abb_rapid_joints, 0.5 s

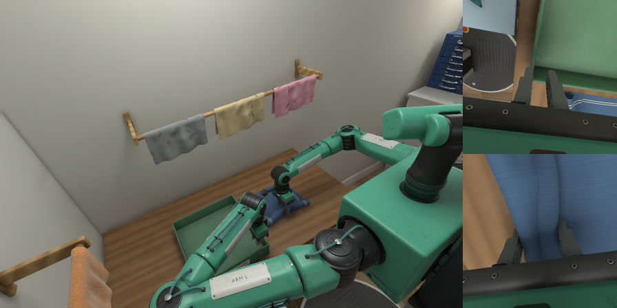R joints 80 8 -99 93 87 -80 -4, 481 76 801, -13 1 -99, 99 -2 -13, 45. L joints 89 78 -95 142 85 -86 -27, 357 313 914, 1 -1 -100, 100 -2 1, 19. Torso joints 591. Base. Camera -103 559 1730, 74 -32 -60, -48 -87 -13
T_ROB_R: MoveAbsJ [80.1,8.4,-99.5,92.8,87.2,-79.7,-4.2], vmax, fine, tool0;
T_ROB_R: g_MoveTo 45.5;
T_ROB_L: MoveAbsJ [89.5,78.0,-95.3,142.3,84.6,-85.8,-26.8], vmax, fine, tool0;
T_ROB_L: g_MoveTo 19.3;
Set_torso [590.9];
Set_base [0.0,0.0,0.0];

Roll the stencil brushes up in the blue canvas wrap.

T_ROB_R: MoveAbsJ [78.1,7.8,-96.3,85.6,96.5,-84.1,-11.9], vmax, fine, tool0;
T_ROB_R: g_MoveTo 42.6;
